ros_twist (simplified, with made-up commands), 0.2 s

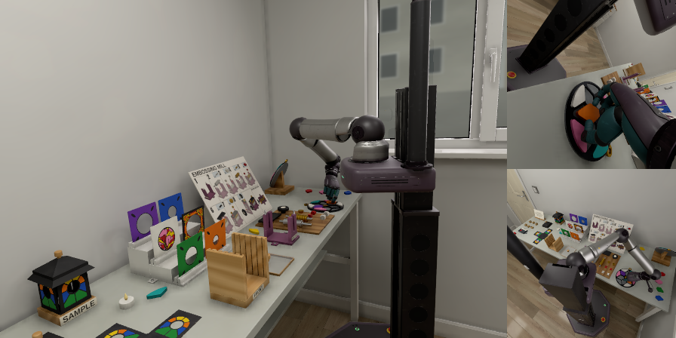R 177 -366 16, 28 13 -95, -18 98 8, 19, tips 17 23 107, 17 69 108, 7 45 63, -10 42 56, -23 42 51. Base. Camera 258 1208 485, 18 -97 -18, -98 -17 -6

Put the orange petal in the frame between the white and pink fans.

twist: {linear: {x: -0.017, y: -0.013, z: -0.003}, angular: {x: -0.02, y: 0.06, z: 0.00}}
gripper: {position: 0.004}
thumb: {thumb_x: 0.000, thumb_y: 0.000, thumb_z: 0.000}
index: {index_x: 0.000, index_y: 0.000, index_z: 0.000}
middle: {middle_x: 0.000, middle_y: 0.000, middle_z: 0.000}
ring: {ring_x: 0.000, ring_y: 0.000, ring_z: 0.000}
little: {little_x: 0.000, little_y: 0.000, little_z: 0.000}
cmd_vel: {linear: {x: 0.000, y: 0.000}, angular: {z: 0.00}}
